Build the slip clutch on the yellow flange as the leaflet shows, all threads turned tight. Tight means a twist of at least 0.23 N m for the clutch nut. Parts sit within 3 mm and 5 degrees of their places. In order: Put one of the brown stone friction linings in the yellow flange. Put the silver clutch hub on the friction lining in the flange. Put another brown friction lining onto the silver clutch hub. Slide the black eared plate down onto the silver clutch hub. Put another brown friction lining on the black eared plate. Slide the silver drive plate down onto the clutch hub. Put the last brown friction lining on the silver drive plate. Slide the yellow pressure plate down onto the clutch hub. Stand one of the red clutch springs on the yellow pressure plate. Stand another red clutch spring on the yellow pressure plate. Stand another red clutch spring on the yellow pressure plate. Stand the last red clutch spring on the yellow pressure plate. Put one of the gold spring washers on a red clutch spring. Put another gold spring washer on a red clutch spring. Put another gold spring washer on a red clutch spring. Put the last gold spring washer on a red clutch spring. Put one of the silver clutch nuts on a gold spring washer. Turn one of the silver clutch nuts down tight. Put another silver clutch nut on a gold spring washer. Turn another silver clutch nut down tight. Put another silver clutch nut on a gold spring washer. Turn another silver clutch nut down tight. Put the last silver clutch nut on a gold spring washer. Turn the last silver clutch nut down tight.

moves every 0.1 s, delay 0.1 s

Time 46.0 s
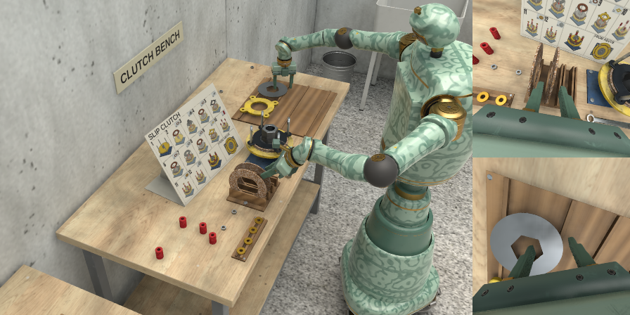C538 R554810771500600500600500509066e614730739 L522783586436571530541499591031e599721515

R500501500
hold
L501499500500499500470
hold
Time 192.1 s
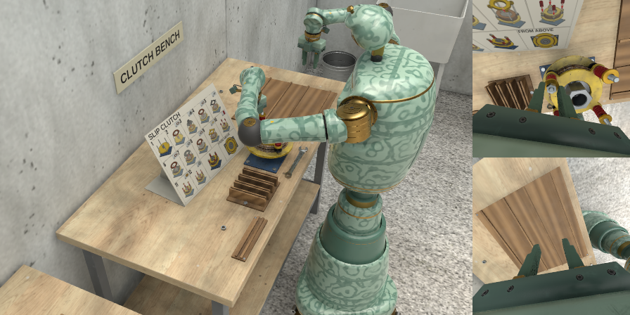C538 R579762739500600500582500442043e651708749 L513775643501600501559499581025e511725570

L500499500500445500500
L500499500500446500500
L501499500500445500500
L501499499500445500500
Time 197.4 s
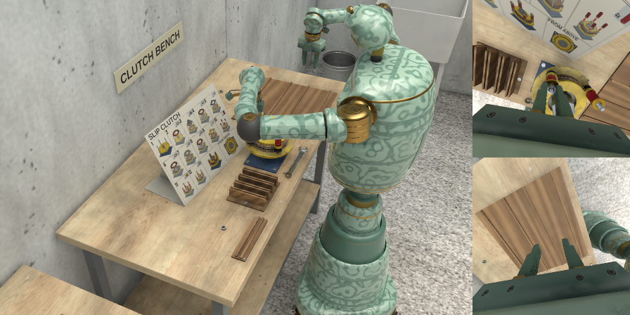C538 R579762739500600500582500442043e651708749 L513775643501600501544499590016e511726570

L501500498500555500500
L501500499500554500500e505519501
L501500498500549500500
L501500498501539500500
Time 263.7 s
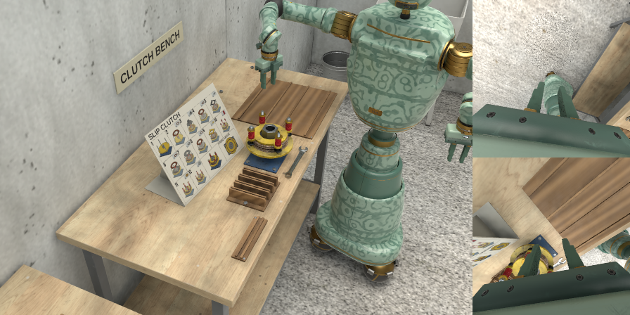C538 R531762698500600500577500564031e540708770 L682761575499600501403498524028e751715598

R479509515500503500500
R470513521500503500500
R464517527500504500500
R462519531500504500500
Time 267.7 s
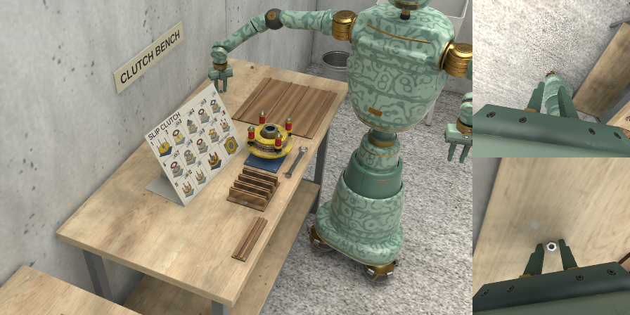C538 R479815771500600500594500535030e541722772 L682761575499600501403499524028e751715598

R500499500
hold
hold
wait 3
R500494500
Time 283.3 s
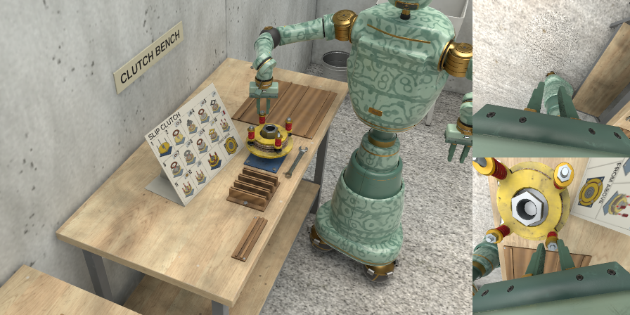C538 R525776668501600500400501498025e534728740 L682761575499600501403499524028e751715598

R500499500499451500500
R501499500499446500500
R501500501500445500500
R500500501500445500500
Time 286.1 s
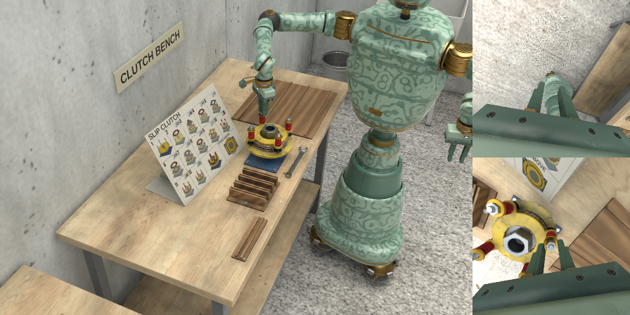C538 R525776668500600500457500590025e533710739 L682761575499600501403498524028e751715598

hold
R500500500500500500475
hold
R501499500
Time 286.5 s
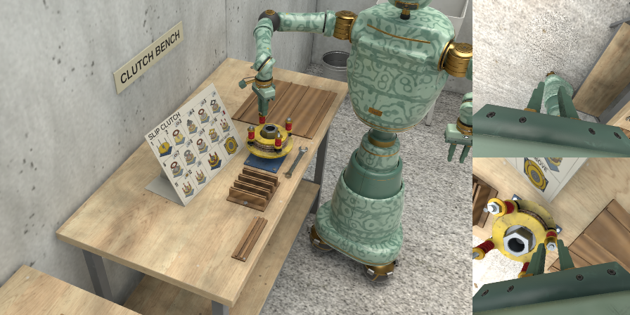C538 R525776668500600500457500590016e533710739 L682761575499600501403499524028e751715598

hold
R501499500500502500500
R501499500500511500500
R501499500500523500500
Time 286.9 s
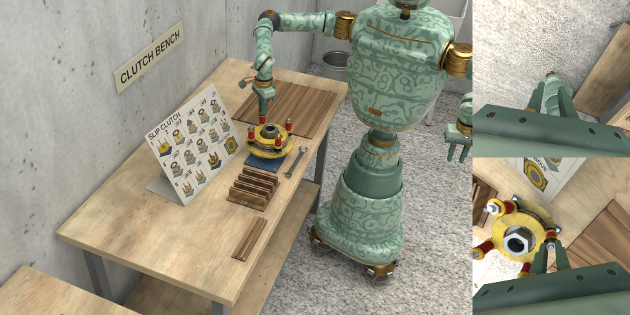C538 R525776668500600500460500592016e533710739 L682761575499600501403499524028e751715598

R501499500500538500500
R501499500500549500500
R501499500500554500500
R501499500500555500500
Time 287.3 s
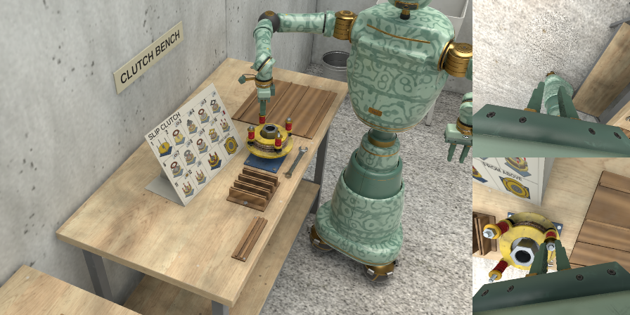C538 R525776668500600500517500599016e532712740 L682761575499600501403499524028e751715598

R501499501500555500500
R501499501500556500500
R501499501500555500500
R501499501500555500500
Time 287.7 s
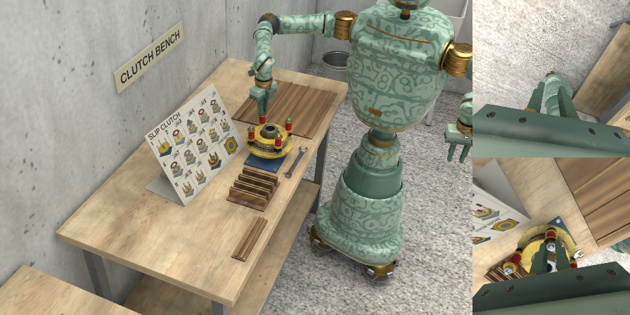C538 R525776668500600500583500556016e533715740 L682761575499600501403499524028e751715598

R501499501501555500500
R502499501501555500500
R502499501500555500500
R502499501500555500500e500502499
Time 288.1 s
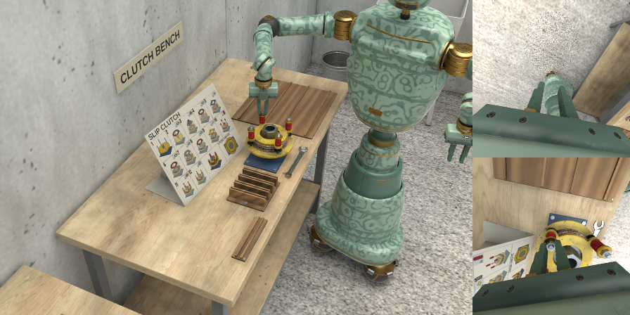C538 R525776668500600500598500479016e533718740 L682761575499600501403499524028e751715598

R502499501500555500500
R502499501500555500500
R502499501501556500500
R502499501500555500500
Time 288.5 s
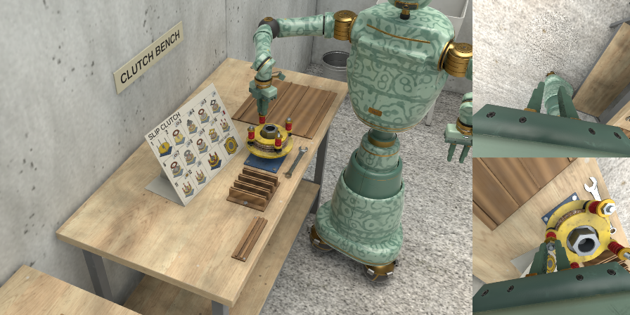C538 R525776668500600500552500414016e533719740 L682761575499600501403499524028e751715598

R502499501500554500500
R502499501500554499500
R502499500500555499500
R502499500500555499500
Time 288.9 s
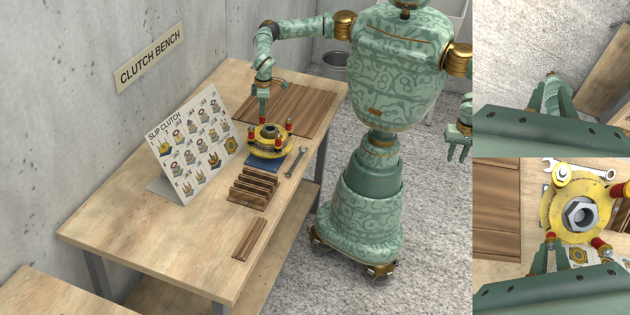C538 R525776668500600500475500403016e533723740 L682761575499600501403499524028e751715598

R502499500500554500500
R502499500500554500500
R502499500500555500500
R502499500500553500500
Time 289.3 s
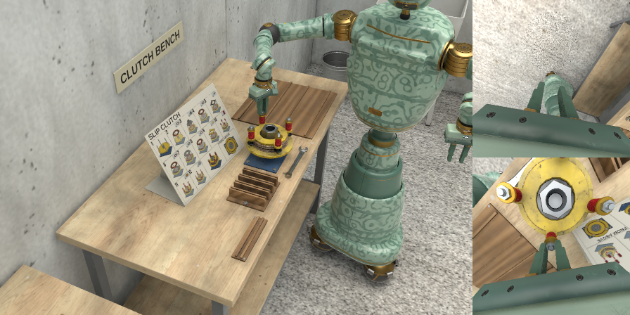C538 R525776668500600500413500451016e534726740 L682761575499600501403499524028e751715598

R502499500500544499500
R502499500500532499510
R501499500500517499509
R500500500500506500500
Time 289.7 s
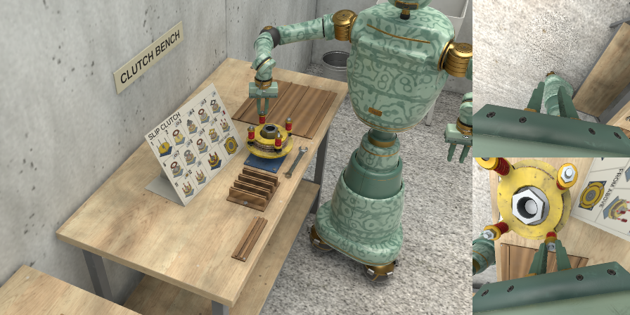C538 R525776668501600500400501507026e534728740 L682761575499600501403499524028e751715598

R500500500
R500500500500498500500
R500499500500488500500
R501499500500476500500
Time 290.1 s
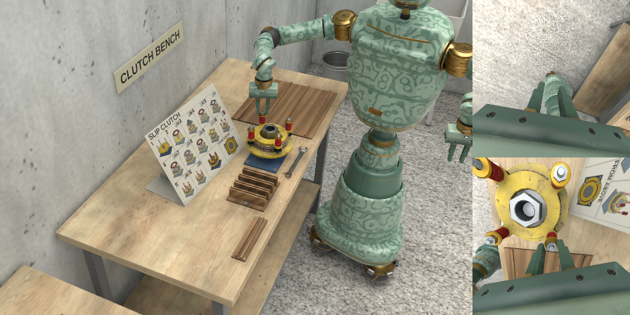C538 R525776668501600500400501506025e534728740 L682761575499600501403499524028e751715598

R500499501500462500500
R500500501500451500500
R500500501500447500500
R501500500500445500500
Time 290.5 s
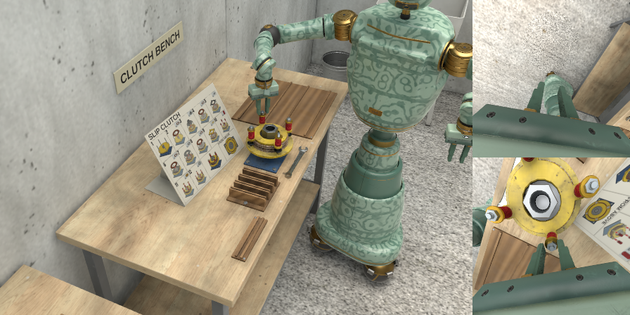C538 R525776668500600500414500449025e533725740 L682761575499600501403499524028e751715598

R500499500500445500500
R500499500500445500500
R500500500500445499500
R500500501500445499500
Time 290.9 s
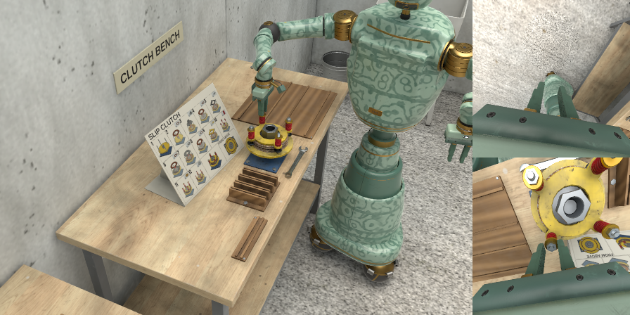C538 R525776668500600500477500403025e533722740 L682761575499600501403498524028e751715598

R500499500499445500500
R501499500499445500500
R501500501500446500500
R500499501500445500500
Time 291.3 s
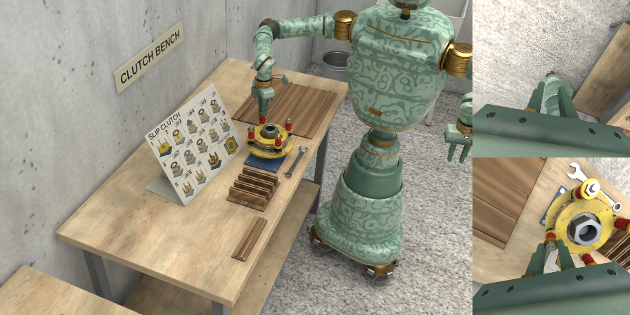C538 R525776668501600500554500416025e533719740 L682761575499600501403499524028e751715598

R500499500500445500500
R500499500499445500500
R500500500499446499500
R500500501500445499500
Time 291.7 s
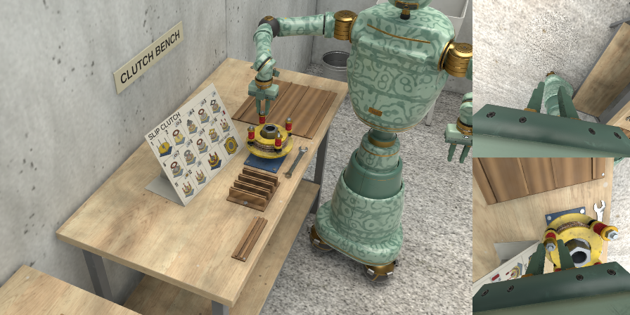C538 R525776668500600500598500481025e533716740 L682761575499600501403498524028e751715598

R500499500500445500500
R500500500500445500500
R500500500499446500500
R501499501500445500500
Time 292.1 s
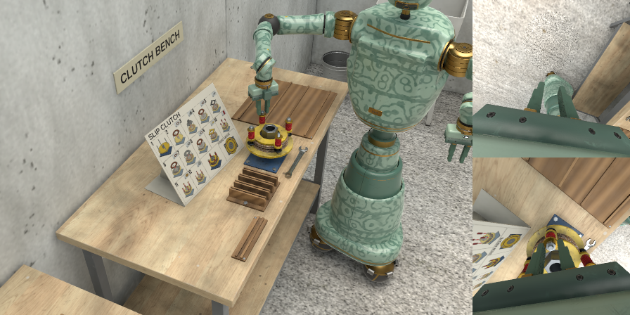C538 R525776668501600500582499557025e533714740 L682761575499600501403498524028e751715598

R500499501500445500500
R500500500500446500500
R500500500500445500500
R501499500500447500500
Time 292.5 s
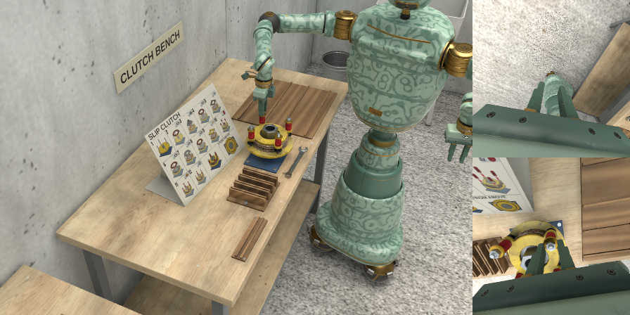C538 R525776668500600500516500599025e533711739 L682761575499600501403498524028e751715598

R501499500500455499500
R500499500500468499500
R500500501500483500500
hold
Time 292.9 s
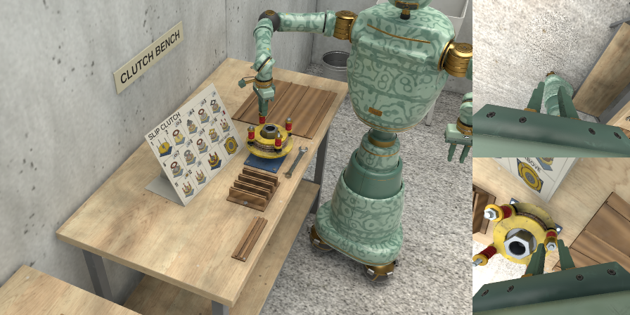C538 R525776668501600500460500592025e533710739 L682761575499600501403498524028e751715598

hold
R500499500
R500499500500500500475
hold
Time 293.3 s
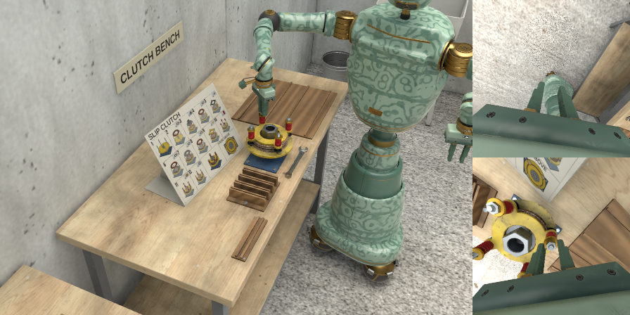C538 R525776668500600500458500591024e533710739 L682761575499600501403498524028e751715598

hold
hold
R501500500500502500500
R501500500500511500500
R501500500500523500500
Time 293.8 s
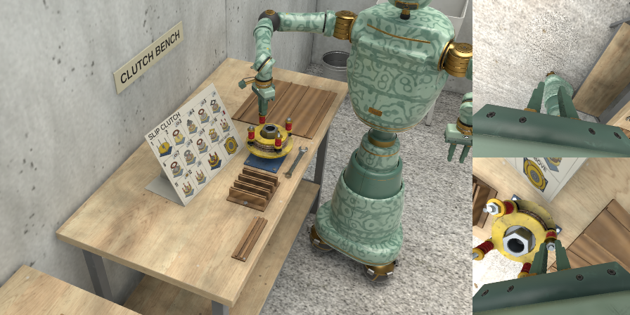C538 R525776668500600500460500592016e533710739 L682761575499600501403499524028e751715598

R501500500500538500500
R501500500500549500500
R501500500500555500500
R501500500500555500500
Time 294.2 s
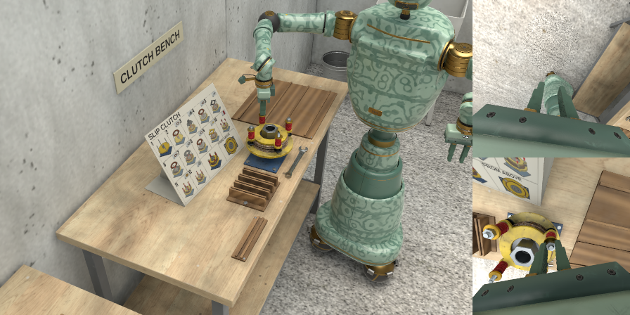C538 R525776668501600500518500598016e533712739 L682761575499600501403499524028e751715598

R501500501500555500500
R501500501500554500500
R501500501500554500500
R501500501500555500500
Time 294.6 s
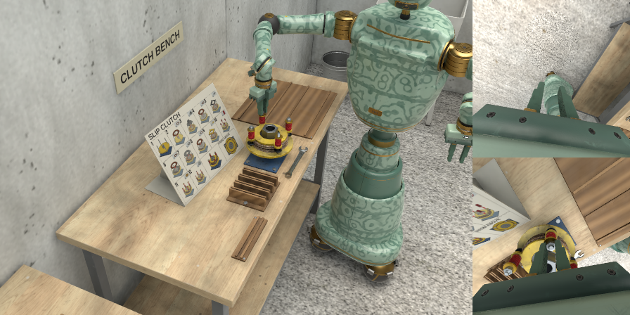C538 R525776668501600500583499556016e533715740 L682761575499600501403499524028e751715598

R501500501500556500500
R501500501500556500500
R501500501500555500500e500503500
R502500501500555500500
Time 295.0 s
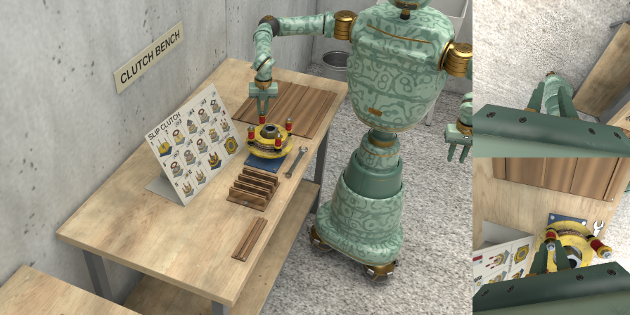C538 R525776668501600499598499478016e533717740 L682761575499600501403499524028e751715598

R502500501501555500500
R502500501501555500500
R502500501500556500500
R502500501500555499500
